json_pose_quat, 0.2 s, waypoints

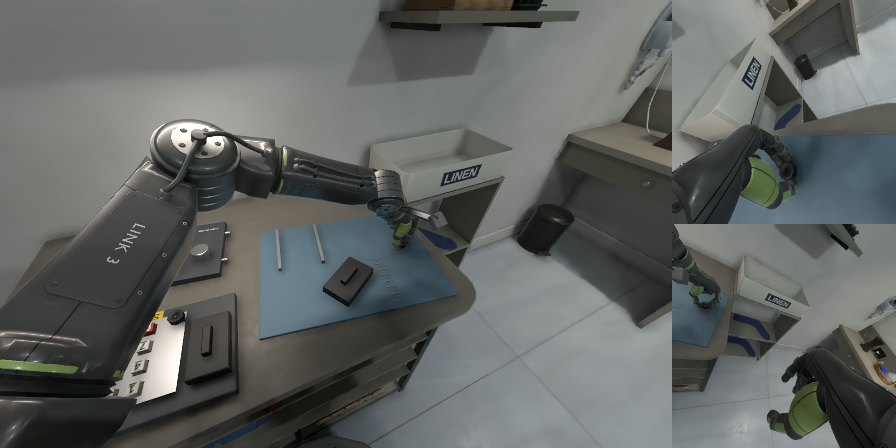R 352 -385 235, -1 0 -100, 100 0 -1, 28, tips 15 17 124, 15 77 125, 6 43 74, -10 40 66, -21 39 60. L 572 -70 26, 0 0 -100, -87 50 0, 21, tips 15 -28 124, 23 -64 125, 6 -64 125, -10 -40 63, -21 -39 58. Base. Head 10 41. Camera 105 12 468, 75 14 -65, 18 -98 0
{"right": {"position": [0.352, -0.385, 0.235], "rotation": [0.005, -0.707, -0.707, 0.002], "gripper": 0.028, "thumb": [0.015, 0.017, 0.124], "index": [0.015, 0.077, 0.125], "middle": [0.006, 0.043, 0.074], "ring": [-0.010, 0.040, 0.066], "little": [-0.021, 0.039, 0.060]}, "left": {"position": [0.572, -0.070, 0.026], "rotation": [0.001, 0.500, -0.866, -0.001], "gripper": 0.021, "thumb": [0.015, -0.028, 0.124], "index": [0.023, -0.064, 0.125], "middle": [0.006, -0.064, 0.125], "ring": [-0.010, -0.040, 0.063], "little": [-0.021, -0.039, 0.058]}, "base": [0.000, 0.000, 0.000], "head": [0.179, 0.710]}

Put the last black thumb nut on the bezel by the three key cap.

{"right": {"position": [0.351, -0.384, 0.235], "rotation": [0.006, -0.704, -0.711, 0.000], "thumb": [0.015, 0.017, 0.125]}, "left": {"position": [0.572, -0.066, 0.051], "rotation": [0.001, 0.499, -0.866, -0.001], "gripper": 0.006, "thumb": [0.016, -0.040, 0.121], "index": [0.022, -0.058, 0.123], "middle": [0.006, -0.058, 0.123], "ring": [-0.010, -0.040, 0.060], "little": [-0.020, -0.039, 0.055]}}
